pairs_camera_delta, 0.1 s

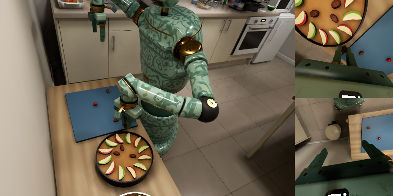R -265 -345 1008, -14 75 65, 50 62 -60, 110. L -89 114 798, -13 75 65, -80 -47 38, 16. Base. Camera 704, 14 -75 -65

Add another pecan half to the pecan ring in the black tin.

R: position x=+0 y=+0 z=+0 | L: position x=+14 y=+35 z=-32 rotation rx=-0.2 ry=-0.6 rz=-0.7 grip=-1 | base forward=+0 left=+0 turn_left=+0.0
